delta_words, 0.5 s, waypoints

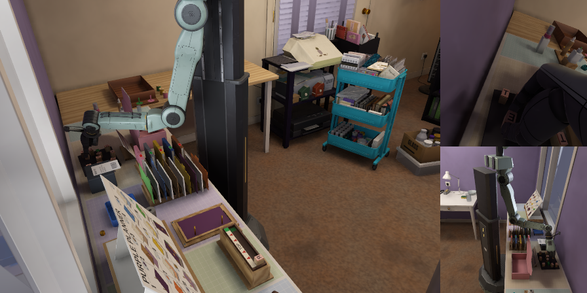R -669 818 1322, -27 96 -8, -26 0 97, 8, tips 19 36 148, 21 74 150, 9 53 77, -13 51 68. Base. Camera 888, -2 52 85, 100 4 0

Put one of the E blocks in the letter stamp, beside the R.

R right 29 up 57 near 73 tipnear 3 ccw 7 tipleft 8 close 8t502515496i503486496m500501499r500501499
